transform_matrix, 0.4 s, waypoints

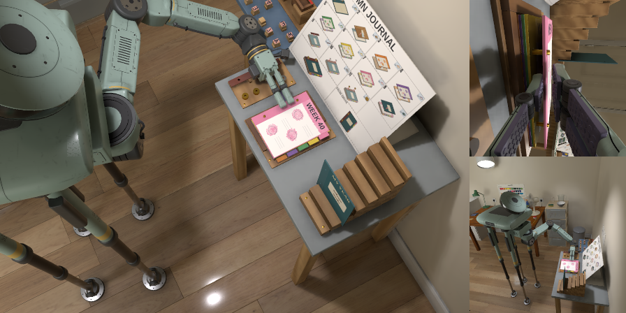R 676 110 823, 25 -95 -18, 4 -17 98, 12. Base. Camera 425 -567 2198, 5 37 -93, 98 -22 -3
matrix: 0.967 0.042 0.253 0.676 0.256 -0.174 -0.951 0.110 0.004 0.984 -0.179 0.823; gripper: 0.012
base: 0.000 0.000 0.000

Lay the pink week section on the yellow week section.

matrix: 0.963 -0.067 0.259 0.669 0.242 -0.197 -0.950 0.127 0.115 0.978 -0.173 0.847; gripper: 0.018
